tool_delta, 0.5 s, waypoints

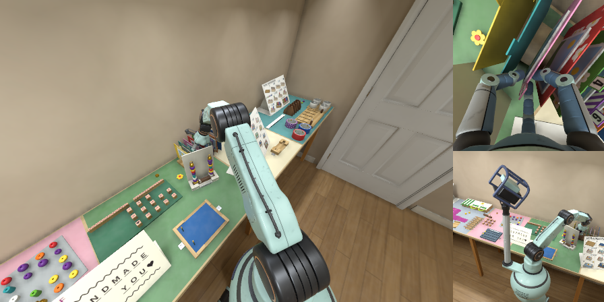R -173 628 694, -31 95 5, 62 16 77, 13, tips 0 -16 145, 13 7 145, -12 7 145. Base. Camera 741, 0 67 74, 100 0 0

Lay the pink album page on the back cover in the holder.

R500501504500500500497t500504501i499499502m502499502 B500500500
